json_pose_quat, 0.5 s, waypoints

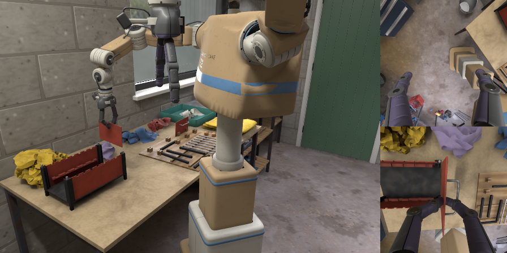R 442 -333 249, -3 -10 -99, -79 -61 8, 0, tips 0 -6 145, 0 6 146. L 321 362 559, 0 0 -100, 0 -100 0, 126, tips 0 75 146, 0 -74 147. Base. Camera 432 899 672, -27 -90 -34, -96 28 1
{"right": {"position": [0.442, -0.333, 0.249], "rotation": [0.052, 0.898, -0.436, 0.011], "gripper": 0.000, "thumb": [0.000, -0.006, 0.145], "index": [0.000, 0.006, 0.146]}, "left": {"position": [0.321, 0.362, 0.559], "rotation": [0.001, -1.000, 0.000, 0.001], "gripper": 0.126, "thumb": [0.000, 0.075, 0.146], "index": [0.000, -0.074, 0.147]}, "base": [0.000, 0.000, 0.000]}

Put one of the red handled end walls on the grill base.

{"right": {"position": [0.448, -0.329, 0.247], "rotation": [0.050, 0.902, -0.429, 0.015], "thumb": [0.000, 0.029, 0.119], "index": [0.000, -0.042, 0.099]}}
